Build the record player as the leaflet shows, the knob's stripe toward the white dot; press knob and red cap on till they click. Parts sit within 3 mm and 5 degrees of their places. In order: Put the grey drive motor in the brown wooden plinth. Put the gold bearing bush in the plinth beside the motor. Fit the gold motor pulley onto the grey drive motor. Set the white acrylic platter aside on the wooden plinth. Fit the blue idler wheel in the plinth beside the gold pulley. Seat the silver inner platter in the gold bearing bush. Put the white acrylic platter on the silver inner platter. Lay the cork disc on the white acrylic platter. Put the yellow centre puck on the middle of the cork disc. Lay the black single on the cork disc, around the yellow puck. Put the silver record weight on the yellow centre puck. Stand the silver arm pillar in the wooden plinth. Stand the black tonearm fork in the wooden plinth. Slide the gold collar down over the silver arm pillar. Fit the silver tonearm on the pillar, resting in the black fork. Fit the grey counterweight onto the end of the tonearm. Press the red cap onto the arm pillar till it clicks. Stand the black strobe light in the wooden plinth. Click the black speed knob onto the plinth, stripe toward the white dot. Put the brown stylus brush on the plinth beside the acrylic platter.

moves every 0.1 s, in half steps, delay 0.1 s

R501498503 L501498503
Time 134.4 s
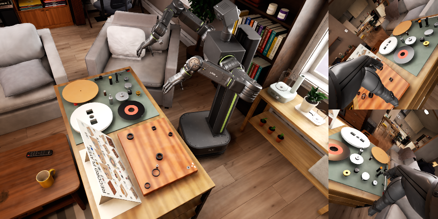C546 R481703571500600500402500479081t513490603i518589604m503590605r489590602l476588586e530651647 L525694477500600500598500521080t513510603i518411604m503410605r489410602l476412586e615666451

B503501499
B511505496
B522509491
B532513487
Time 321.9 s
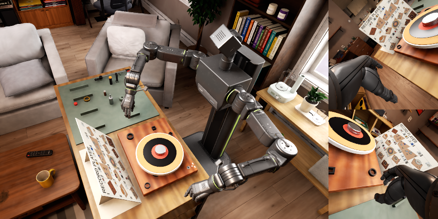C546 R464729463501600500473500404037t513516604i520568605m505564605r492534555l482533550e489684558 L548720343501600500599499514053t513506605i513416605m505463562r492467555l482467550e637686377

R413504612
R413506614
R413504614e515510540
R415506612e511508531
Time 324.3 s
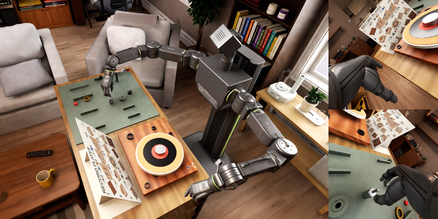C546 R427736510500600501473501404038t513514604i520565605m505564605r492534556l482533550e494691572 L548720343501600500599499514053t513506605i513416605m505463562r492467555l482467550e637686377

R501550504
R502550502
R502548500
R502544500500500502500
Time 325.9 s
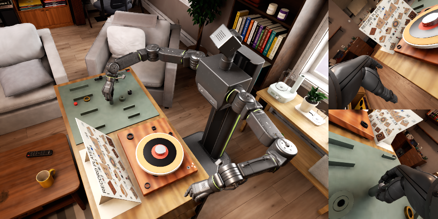C546 R427749510500600500473500404020t513522604i520554605m505555605r492534554l482533549e494697572 L548720343501600500599499514053t513506605i513416605m505463562r492467555l482467550e637686377

Rt501515496i499492498m500493498r500500498l501501498
Rr500500498
Rr500500498l500500498
hold
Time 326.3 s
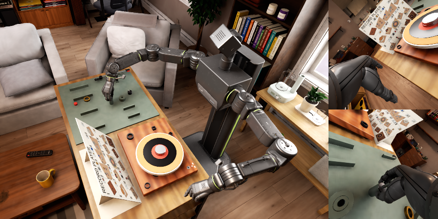C546 R427749510500600500473500404019t513523604i520554605m505554605r492534552l482534547e494697572 L548720343501600500599499514053t513506605i513416605m505463562r492467555l482467550e637686377

Rr500500498l500500498
hold
R505488497
R509468490r500501498l500501499
R520454466
R538454433e494472490
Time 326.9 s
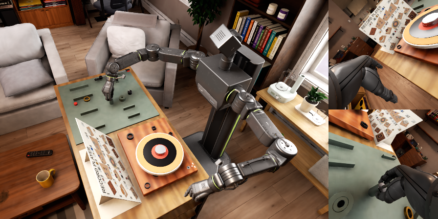C546 R427748510500600500472500404019t513523604i520554605m505554605r492534549l482534544e494696572 L548720343501600500599499514053t513506605i513416605m505463562r492467555l482467550e637686377

R555464402
R565470384
R569474376t502515496r500501499l500501499
R571474375
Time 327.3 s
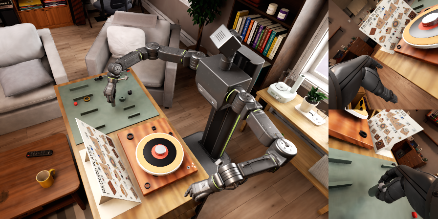C546 R434741496499600500472500404019t513523604i520554605m505554605r492534548l482535544e493692570 L548720343501600500599499514053t513506605i513416605m505463562r492467555l482467550e637687377

R571474375
R571474375498500500500e481480432
R571474375e484474425
R571474375
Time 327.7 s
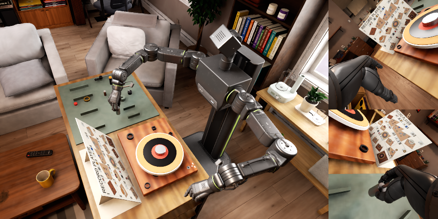C546 R444738478500600500472500404019t513523604i520554605m505554605r492535547l482536543e490690561 L548720343501600500599499514053t513506605i513416605m505463562r492467555l482467550e637687377

R571474375
R571474375
R569476378
R566478382e504480400
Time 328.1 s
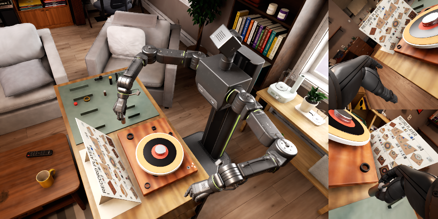C546 R456734455500600500472500404019t513523604i520554605m505554605r492535547l482536543e488686547 L548720343501600500599499514053t513506605i513416605m505463562r492467555l482467550e637687377

R555492404
R540516433
R522526464
R511522486
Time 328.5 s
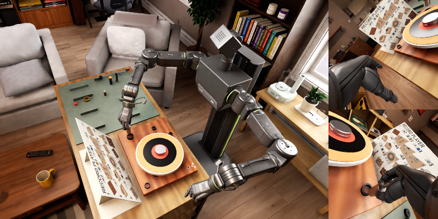C546 R465732439500600500472500404019t513523604i520554605m505554605r492535547l482536543e489684533 L548720343501600500599499514053t513506605i513416605m505463562r492467555l482467550e637687377

hold
hold
hold
hold
